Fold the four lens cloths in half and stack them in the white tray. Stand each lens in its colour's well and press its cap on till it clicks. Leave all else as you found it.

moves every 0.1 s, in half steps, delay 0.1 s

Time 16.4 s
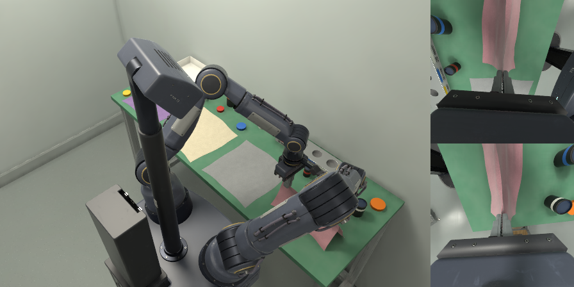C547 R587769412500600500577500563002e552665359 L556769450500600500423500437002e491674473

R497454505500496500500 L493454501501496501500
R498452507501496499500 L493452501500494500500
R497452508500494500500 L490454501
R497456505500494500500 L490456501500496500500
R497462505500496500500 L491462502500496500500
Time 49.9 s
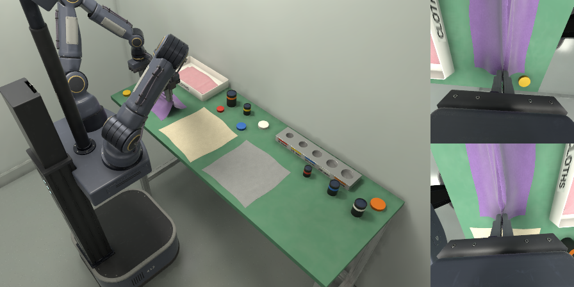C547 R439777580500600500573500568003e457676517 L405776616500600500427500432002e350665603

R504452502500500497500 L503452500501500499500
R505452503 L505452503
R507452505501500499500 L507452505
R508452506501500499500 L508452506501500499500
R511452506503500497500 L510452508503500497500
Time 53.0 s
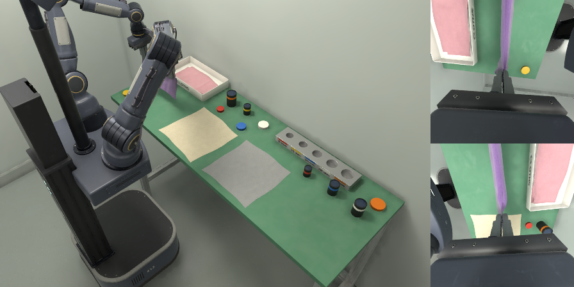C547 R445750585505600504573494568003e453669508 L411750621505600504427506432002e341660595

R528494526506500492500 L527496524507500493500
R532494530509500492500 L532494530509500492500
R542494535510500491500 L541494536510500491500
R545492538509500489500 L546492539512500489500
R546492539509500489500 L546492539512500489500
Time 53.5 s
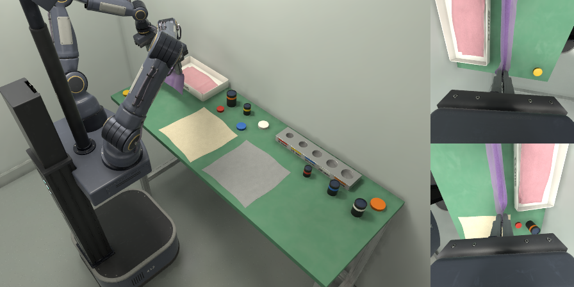C547 R453749592511599510572485568003e453670511 L419749628511599510428515432002e344661597

R545490541512500489500e510516518 L545492541512500489500
R546492539512500489500 L545494541511500488500
R546496539510500491500 L545496541511500488500
R545498541509500489500 L545498541510500491500
R546500539509500489500 L545500541510500491500
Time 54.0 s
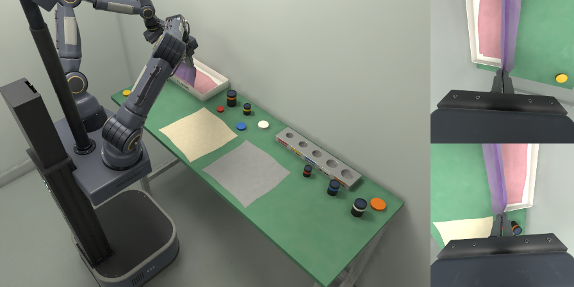C547 R466747603520596519570473566003e455673516 L431747640521596519430528434002e351664601

R546502539510500491500 L545504541510500491500
R546504539510500491500 L545504541510500491500
R545506538508500490500 L546506539509500492500
R545506541508500490500 L546506539508500490500
R545504541510500491500 L543504539508500490500
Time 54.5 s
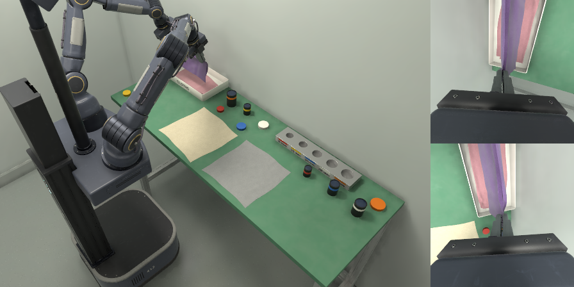C547 R479749616529592527567461563003e457680524 L445749652529592528433540437002e361669607

R543506539510500491500 L542504538509500492500
R542510535509500492500 L541510536509500492500
R537514532506500492500 L537516532507500493500
R530520524505500493500 L528520526506500495500
R522524518504500496500 L522522518504500496500
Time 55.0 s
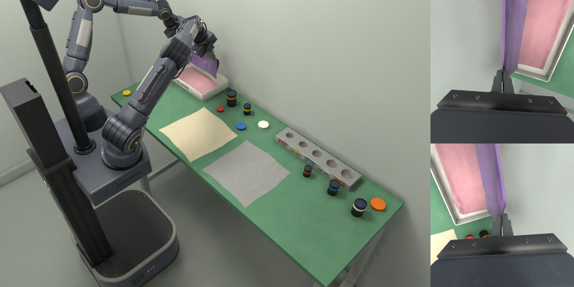C547 R490752626535588533564452560003e458686530 L456752662535588533436548440002e369675611

R514526509 L512524511
R505524503 L504526504501500499500
R500520500 L501520501
R500514500 L500514500
R501508499
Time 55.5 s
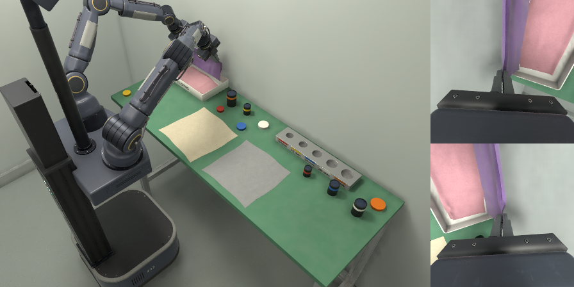C547 R493758628536587534563450560003e459689532 L459758664536587535437550441002e371678613

hold
R499498496 L499498496
hold
hold
hold
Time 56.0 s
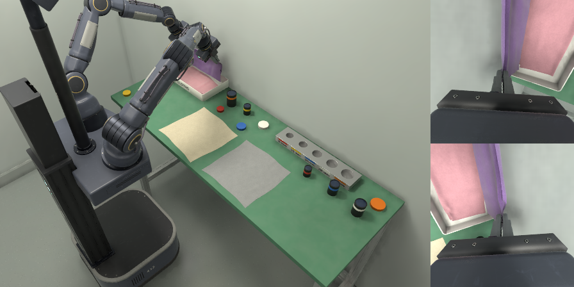C547 R493759628536587534563450559003e459690533 L459759664536587535437550441002e372678613

hold
hold
hold
hold
hold
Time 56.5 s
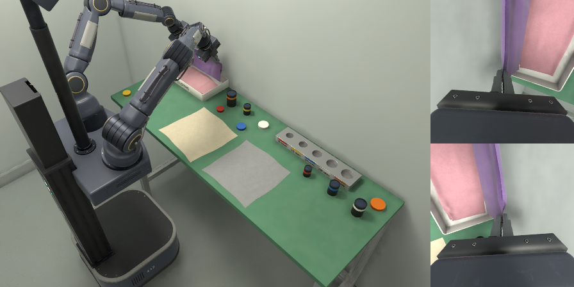C547 R493759628536587534563450560003e459690533 L459759664536587535437550441002e372678613

hold
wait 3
R500500497 L500500500
R501502499 L500502500501500499500
R501506499501500499500 L500506500
R501508499 L503508500
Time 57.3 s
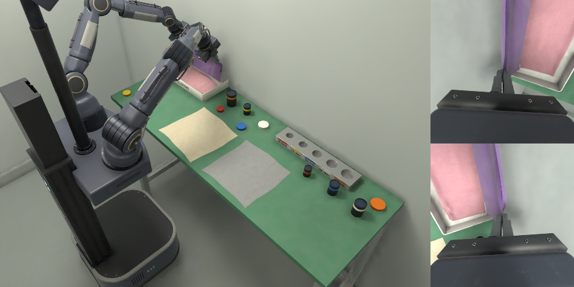C547 R493760629536587534563450559003e460690533 L459760665537586535437551441002e372679613

R503512500501500499500 L503512500
R501514501501500499500 L504514502501498499500
R500518500 L501516501
R499520499501500499500 L499520499500500497500
R495520494 L495520494
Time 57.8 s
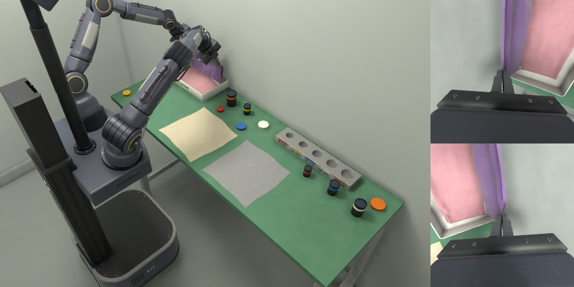C547 R494763629537586535563449559003e460691534 L460764665537586536438551441002e374680614

R491518490500500500500 L489520491500500500500
R487516485499500501500e507504496 L487516485500500503500
R484516482 L484514482
R481514479497500503500 L481512482497500503500
R480514481497500503500 L478514482497500503500
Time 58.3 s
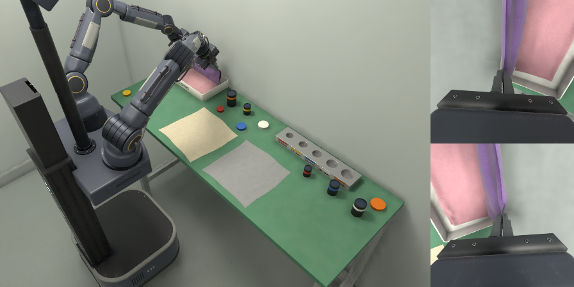C547 R492769627537586535563449559003e461691533 L458769663537586535437551441002e374680613

R481514482497500503500 L480516481497500503500
R481516482497500503500 L481516482497500503500
R482514483496500504500 L482514483496500504500
R481516482494500505500 L481516482495500507500
R481518482494500505500 L481516482495500507500
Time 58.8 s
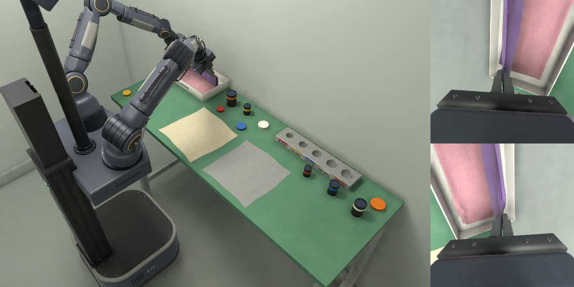C547 R486774622534589532564454561003e460690532 L452774658534589532436546439002e372679613

R483518481497500505500 L482516483496500504500
R482516483497500505500 L482516483496500504500
R481516482494500505500 L483518481494500505500
R481518482494500505500 L481518482495500507500
R482516483494500505500 L481518482495500507500
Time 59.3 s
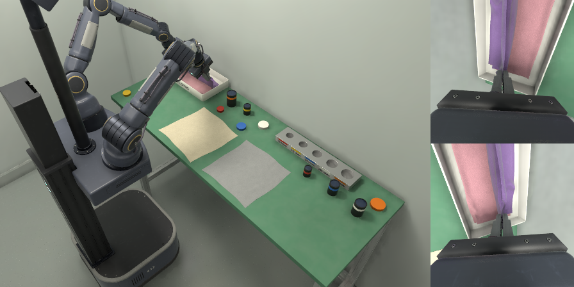C547 R482778618530591528566459563003e461690531 L448778655530591528434541437002e372679613

R484516482493500507500 L484516482493500507500
R484516482494500508500 L485514484493500507500
R482516483494500508500 L484514485494500508500
R484516485493500507500 L482516483494500508500
R484516485493500507500 L482516483493500507500
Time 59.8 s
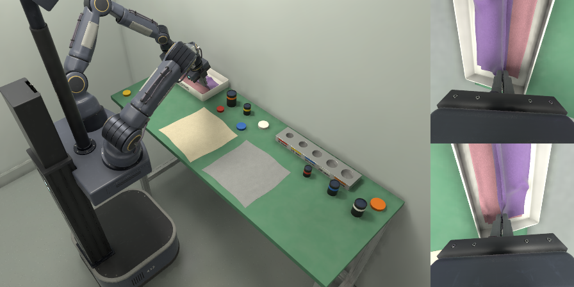C547 R477783614524594523569467565003e462691531 L444783651524594523431533435002e372680614

R485516484494500508500 L484516485493500507500
R487512485494500508500 L485514486493500507500
R489510488494500505500 L491510490494500505500
R492508491494500505500 L492506491495500507500
R493506493496500504500 L493504493497500505500
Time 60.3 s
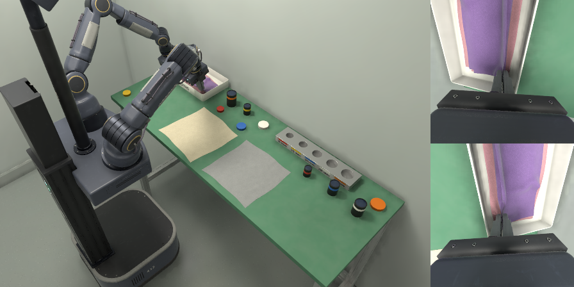C547 R474787611518597517570476567003e463693532 L440787647518597516430524433002e372681616

R496502496497500503500 L495502494497500503500
R495502494497500503500 L496502496497500503500
L497502497
R497502497499500501500 L497502497499500501500
hold
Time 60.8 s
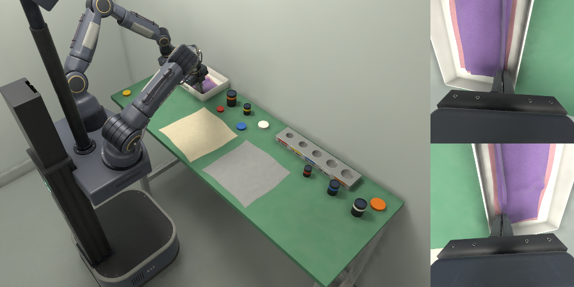C547 R473788610515598514571480567003e464694532 L439789646515598514429520433002e372682617

hold
R500498497
hold
hold
hold
R499498499500500500509 L499498499500500500510
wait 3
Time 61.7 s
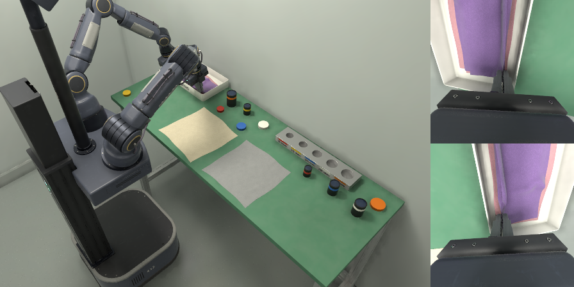C547 R473789610514598513571481568008e464694533 L439789646515598513429519433002e372683617

hold
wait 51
R500496497 L500496497
R500490497499500501500 L500490497500500503500
R497482497 L499482499
R497476497498500504500 L497474497497500503500
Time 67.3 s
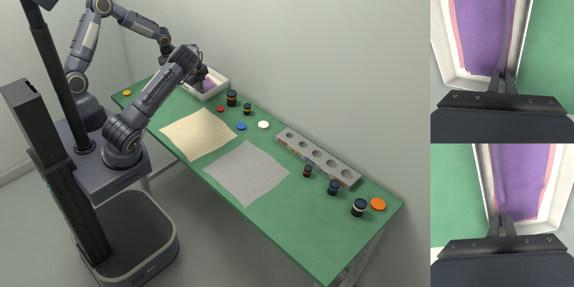C547 R473787610514598512571482568012e464694532 L439788646513598513429519433012e372682617

R497470497498500504500 L496468496497500503500
R500466494496502504500 L497466494497500505500
R496466493496500504500 L497466494497500505500
R496466493497500505500 L496466493496500504500
R495466491497500505500 L495464491496500504500
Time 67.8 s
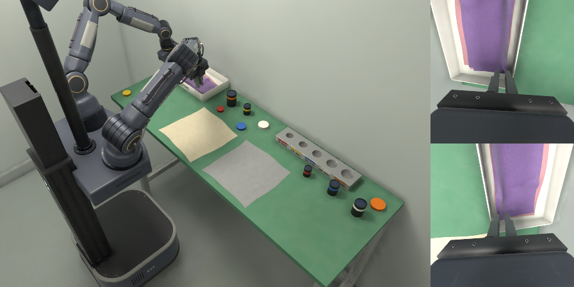C547 R472779609510599510572486568012e463692531 L438780645510599510428514432012e370680615

R495466491496500504500 L495464491496500504500
R493466493496500504500 L495466491496500504500
R495468491496500504500 L495468491496500504500
R495474491496500504500 L496474493497500505500
R496482493 L496482493
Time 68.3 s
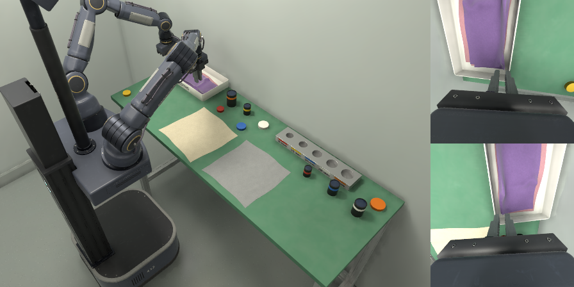C547 R471771607505600505573492568012e463689529 L437770643505600506428508432012e368677614

R499488496499500501500 L497488494499500501500
hold
hold
hold
R499498490500500500534 L500498492500500500534
R500498482 L501498483
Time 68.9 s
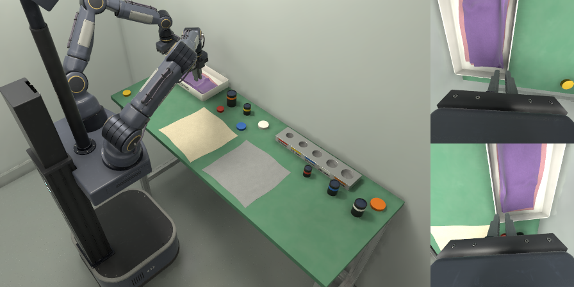C547 R471769607505600505573493568012e463689528 L436769643505600505428507431012e368677613

R502498472e514496479 L502498472
R502498463499502501500e516494473 L502498463499502501500
R503496452497502503500e512486465 L504496453497502503500
R503496444 L506496444
R504496432497500503500 L506496435498502504500
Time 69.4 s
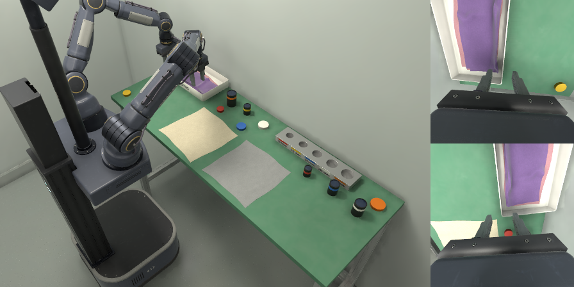C547 R471769598504600503573495568046e465685520 L437769634504600503427505432046e368674610

R504496424497502505500 L507496427498502504500
R506496422 L507496424497502503500
R506498420497502503500 L508498423497502503500
R507500421497502503500 L510500424497502503500
R510504421497502503500 L514504423497502503500
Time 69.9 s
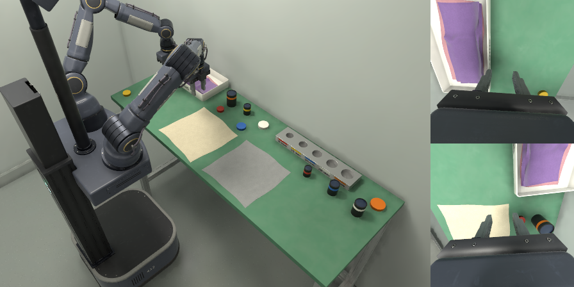C547 R473769578501600501574498567046e466678504 L440768615501600502425502433046e371671605

R513508424499502501500 L520508426
R517510423499504501500 L522512426499504501500
R520512426499504501500 L522512429
R518514427499504499500 L524512430499504499500
R517514426499504499500 L524514430499504499500
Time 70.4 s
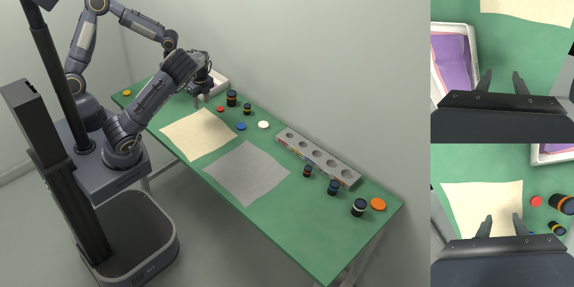C547 R477771557500600500576500565046e464673489 L445771595499600500424500435046e379672599

R517514426 L522514432500504500500
R520514426500504500500 L522514429500504500500
R520514426500504500500 L524514428500504500500
R518514427500504500500 L522514432
R518516427 L523518433500504500500
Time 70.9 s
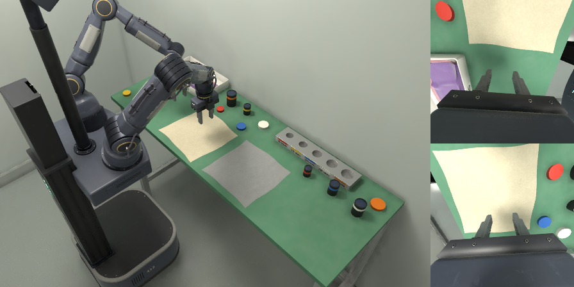C547 R482775540500600500578500562046e461670479 L451775578499600500422500438046e387674593

R516524434500504500500 L520526439
R514534447 L517536450500502497500
R509542462 L512542465
R506546476 L505546479
R501542489 L502542490
